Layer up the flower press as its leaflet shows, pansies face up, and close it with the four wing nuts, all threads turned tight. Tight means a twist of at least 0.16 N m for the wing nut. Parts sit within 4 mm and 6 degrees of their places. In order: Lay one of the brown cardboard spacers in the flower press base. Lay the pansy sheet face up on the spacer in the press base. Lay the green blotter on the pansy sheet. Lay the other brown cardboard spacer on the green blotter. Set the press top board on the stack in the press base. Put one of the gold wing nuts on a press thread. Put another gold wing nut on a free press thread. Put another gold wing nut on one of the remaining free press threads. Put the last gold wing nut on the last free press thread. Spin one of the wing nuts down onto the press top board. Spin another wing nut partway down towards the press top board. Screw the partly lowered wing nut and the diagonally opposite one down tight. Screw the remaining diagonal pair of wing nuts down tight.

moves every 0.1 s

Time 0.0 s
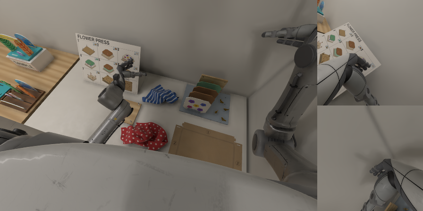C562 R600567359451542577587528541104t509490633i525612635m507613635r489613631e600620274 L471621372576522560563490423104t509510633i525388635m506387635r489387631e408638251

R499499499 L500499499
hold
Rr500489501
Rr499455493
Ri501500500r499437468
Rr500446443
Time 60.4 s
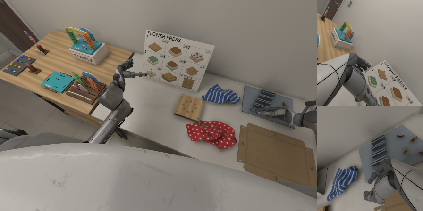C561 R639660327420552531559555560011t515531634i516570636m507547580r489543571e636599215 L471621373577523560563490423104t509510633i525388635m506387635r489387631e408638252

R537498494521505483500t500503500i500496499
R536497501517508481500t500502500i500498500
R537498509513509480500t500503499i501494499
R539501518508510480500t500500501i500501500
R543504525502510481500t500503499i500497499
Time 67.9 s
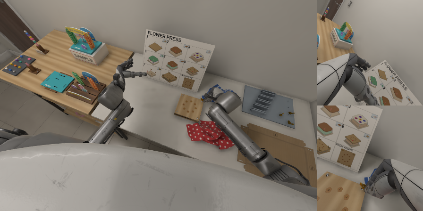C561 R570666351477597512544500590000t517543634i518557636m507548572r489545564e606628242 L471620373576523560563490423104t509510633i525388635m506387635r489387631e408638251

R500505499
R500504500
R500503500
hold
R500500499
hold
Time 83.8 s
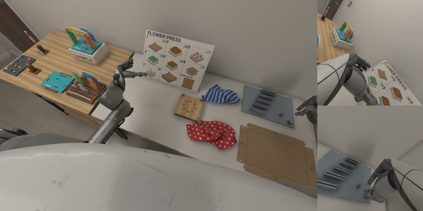C561 R679648320503600501566497575006t516535634i517567636m507547580r489543571e637597215 L471621373576523560563490423104t509510633i525388635m506387635r489387631e408638252

R548538484500516501500
R531540489500514501500
R515535494499510500500
R504525498499506499500
R499514500500503499500
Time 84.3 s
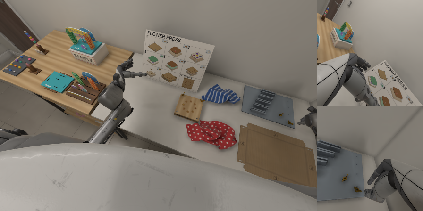C561 R695666315500600500581500559006t516535634i517567636m507547580r489543571e633605222 L470621373576523560563490423104t509510633i525388635m506387635r489387631e407638251

R498505500
hold
hold
hold
hold
R497498500
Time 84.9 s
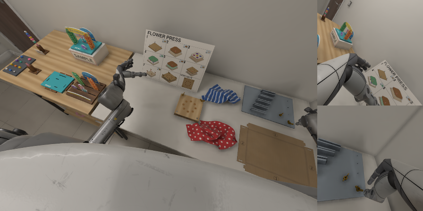C561 R695668315500600500581500558006t516535634i517567636m507547580r489543571e632606222 L471621373576523560563490423104t509510633i525388635m506387635r489387631e408638252

hold
hold
hold
R499502500
R499505500
R498509499
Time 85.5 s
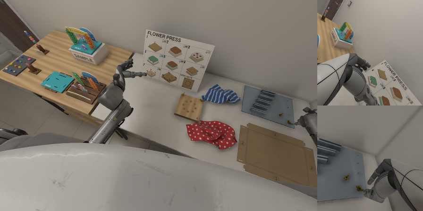C561 R694669315500600500581500559006t516535634i517567636m507547580r489543571e631606223 L471621373576523560563490423104t509510633i525388635m506387635r489387631e408638252

R499513499
R499514499500499500500
R499513499
R499509499
R499505500t500501500i500498500
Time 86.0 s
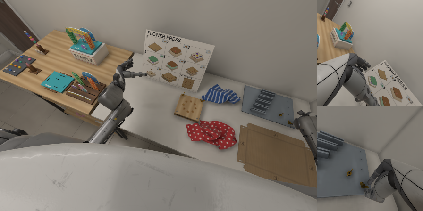C561 R694676315500600500581500559006t516535634i517567636m507547580r489543571e629609225 L471621373576523560563490423104t509510633i525388635m506387635r489387631e408638252

Rt501504500i501495500
hold
R499498499t501504500i501494500
Rt501504500i500495500
Ri500495500
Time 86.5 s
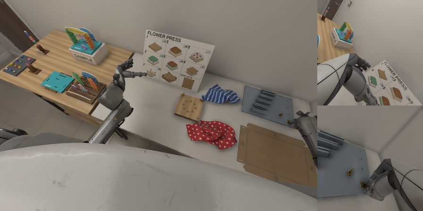C561 R694677315500600500581500559000t517539634i518561636m507547580r489543571e629609225 L471621373576523560563490423104t509510633i525388635m506387635r489387631e408638252

Rt500504500i500495499
Rt500504500
Rt500502499
Rt500505498i501494498m500500497r500501498
R499497499t500504498r500500497
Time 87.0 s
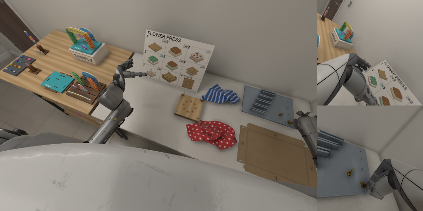C561 R694677315500600500581500559000t517541634i518558636m507547580r489543571e629609225 L471621373576523560563490423104t509510633i525388635m506387635r489387631e408638252

R499491499t500505498i501493498m500500496r500500497
R498484500500499500500i501494498m500500497r500500497e507491495
R493474500500494500500m500500497r500500497
R484467500500489500500m500500497r500500497
R466464501500484500500
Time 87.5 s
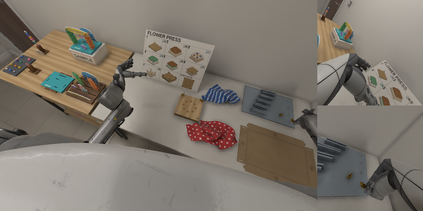C561 R691667315500600500576500565000t517541634i518556635m507547574r489544566e633604220 L471621373576523560563490423104t509510633i525388635m506387635r489387631e407638251

R448464503500481500500t501506499m500501497r500501498
R435468505500481501500
R429474505500482501500
R426480505500483501500
R424482505500483501500e501496493
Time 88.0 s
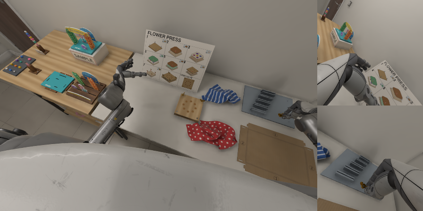C561 R659652318501600500551499586000t517542634i518557635m507548572r489545564e635599208 L471621373576523560563490423104t509510633i525388635m506387635r489387631e408638252

R424484506500483501500
R423487505499483502500
R423490505499483502500
R423492505500483501500
R423495505500482501500
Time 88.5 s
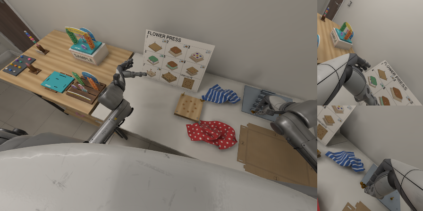C561 R620646322501600500523500597000t517542634i518557635m507548572r489545564e634601211 L471621373576523560563490423104t509510633i525388635m506387635r489387631e408638252

R423498505500481501500
R425502505500479501500
R427506504500478501500
R430511504500476501500
R433516504500474501500
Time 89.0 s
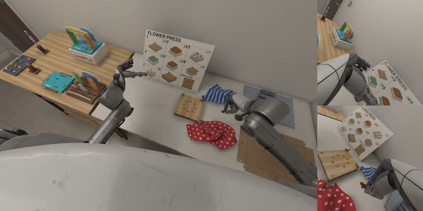C561 R582648324501600500485500599000t517542634i518557635m507548572r489545564e628611223 L471621373576523560564490423104t509510633i525388635m506387635r489387631e408638252

R441523503500473501500
R449528502500472501500
R461528501500474501500
R472524500500478501500
R484518500500485502500
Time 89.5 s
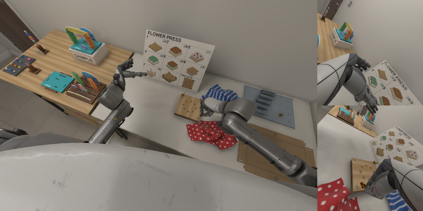C561 R559662326501600500443501582000t517542634i518557635m507548572r489545564e625613236 L471621373576523560564490423104t509510633i525388635m506387635r489387631e408638251

R492512500500491501500
R497506500500496501500
R499501499
hold
hold
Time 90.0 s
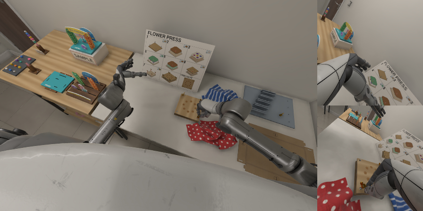C561 R557665326500600500436500577000t517542634i518557635m507548572r489545564e626613237 L471621373576523560563490423104t509510633i525388635m506387635r489387631e408638251

hold
hold
hold
R500500499
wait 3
R500501499501500500500
R500503499502500500500
R500505499503500501500
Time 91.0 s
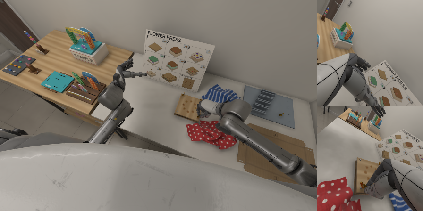C561 R557666326500600502436498577000t517542634i518557635m507548572r489545564e626613236 L471621373576523560563490423104t509510633i525388635m506387635r489387631e408638252

R499506499503500501500
R499506499
R499504500
R499503500
R499502499i501495499
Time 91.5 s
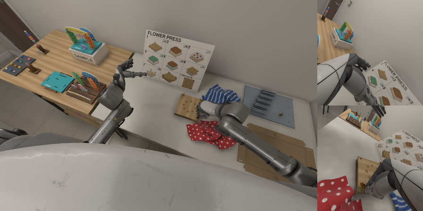C561 R557669326499600504436496577000t517541634i518556635m507548572r489545564e625615235 L471621373576523560563490423104t509510633i525388635m506387635r489387631e408638252

hold
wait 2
Rt500505499i500497499
R500499499t500502500i500499500
R500498499t500499500i500501500
R500496499
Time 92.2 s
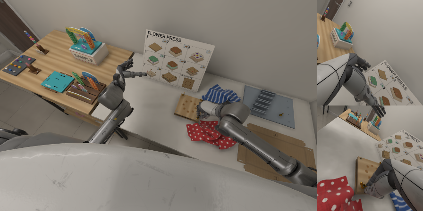C561 R557669326499600504436496577000t517540635i518557636m507548572r489545564e625614235 L471621373576523560563490423104t509510633i525388635m506387635r489387631e408638252

R502487499i500501500
R507475499501500499500t500499499i500503500
R521459500502501497500t499497500i499506501
R536450500502501496500t499494500i498513501m500499503r500499503
R551451500502501496500t499494500i498512500m500499506r500499505
